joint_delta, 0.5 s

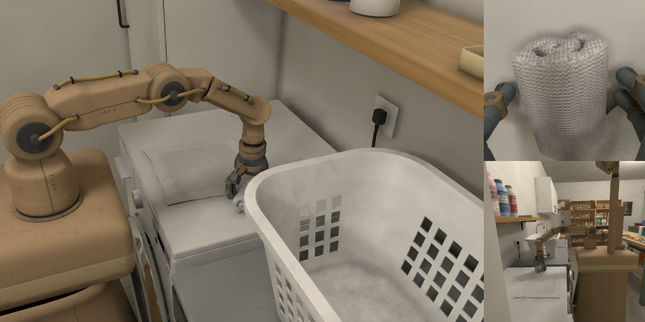R joints -7 77 47 -18 66 -142, 479 56 26, 0 0 -100, -66 75 0, 77, tips 0 -46 122, 10 45 123, -10 45 123. Torso joints 532. Camera 101 -717 679, 35 77 -54, 92 -40 3

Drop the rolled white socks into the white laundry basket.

R500500500500500500470t500509500i500483500m500487500
